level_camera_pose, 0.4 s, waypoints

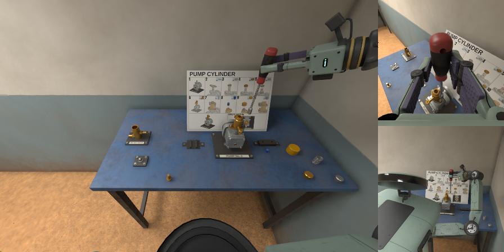R 239 156 421, -71 38 59, 64 0 76, 32. Base. Camera 533, 0 69 73, 100 0 0
R560539355429538559564500576032 B500500500

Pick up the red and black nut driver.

R559547355430538560566501575022
